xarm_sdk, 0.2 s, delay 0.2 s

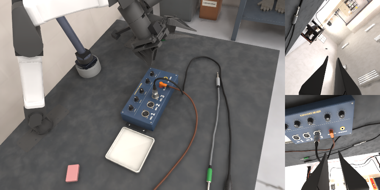R 311 43 961, 48 8 -88, -17 99 -1, 26. L 364 227 964, 100 6 -5, 1 53 85, 20. Camera 645 -367 1439, -44 45 -78, 80 59 -11
right.set_servo_cartesian([310.5, 42.5, 961.1, -179.6, 28.8, -170.0])
right.set_gripper_position(291)
left.set_servo_cartesian([364.3, 227.0, 963.9, 93.5, 32.0, 95.5])
left.set_gripper_position(226)

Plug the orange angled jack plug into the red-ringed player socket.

finish()
